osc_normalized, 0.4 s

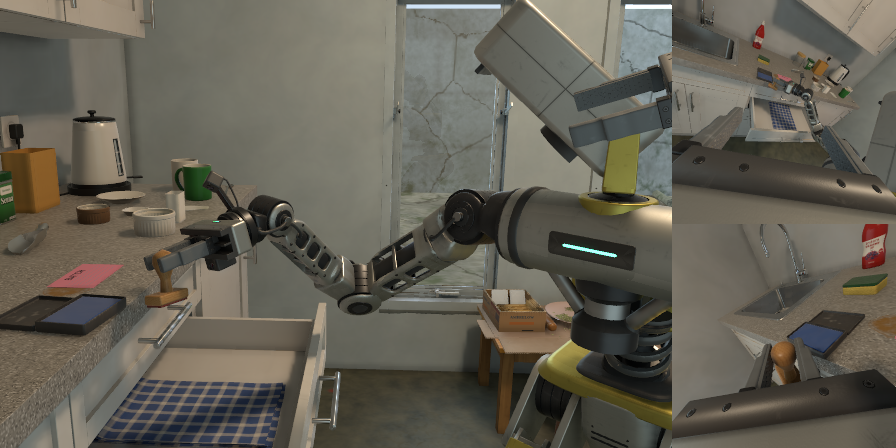R 522 -424 367, 98 8 -17, 5 -99 -15, 29. L 297 66 585, 34 -88 -32, -87 -42 24, 110. Camera 896 352 613, -66 -72 -22, -74 67 1

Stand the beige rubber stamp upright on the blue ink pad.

[0.390, -0.202, 0.206, -0.201, 0.032, 0.272, 0.65, 0.000, 0.000, 0.000, 0.000, 0.000, 0.000, -1.00]
